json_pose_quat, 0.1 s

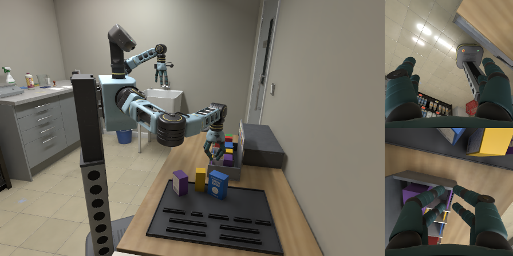R 416 -354 972, 0 -1 -100, -93 36 0, 13, tips 18 -15 131, 19 14 131, -19 14 131, -19 -14 131. L 381 360 1220, 0 0 -100, 0 -100 0, 112, tips 19 66 131, 19 -66 131, -19 -66 131, -19 66 131. Base. Camera -73 -1109 1431, 41 85 -34, 90 -42 4
{"right": {"position": [0.416, -0.354, 0.972], "rotation": [0.004, 0.564, -0.826, 0.002], "gripper": 0.013, "thumb": [0.018, -0.015, 0.131], "index": [0.019, 0.014, 0.131], "middle": [-0.019, 0.014, 0.131], "ring": [-0.019, -0.014, 0.131]}, "left": {"position": [0.381, 0.360, 1.220], "rotation": [0.000, 1.000, 0.000, -0.001], "gripper": 0.112, "thumb": [0.019, 0.066, 0.131], "index": [0.019, -0.066, 0.131], "middle": [-0.019, -0.066, 0.131], "ring": [-0.019, 0.066, 0.131]}, "base": [0.000, 0.000, 0.000]}

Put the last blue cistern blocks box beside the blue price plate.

{"right": {"position": [0.385, -0.431, 0.986], "rotation": [0.004, 0.759, -0.651, -0.002], "gripper": 0.051, "thumb": [0.018, -0.036, 0.131], "index": [0.019, 0.035, 0.131], "middle": [-0.019, 0.036, 0.131], "ring": [-0.019, -0.035, 0.131]}, "left": {"position": [0.381, 0.359, 1.221]}}
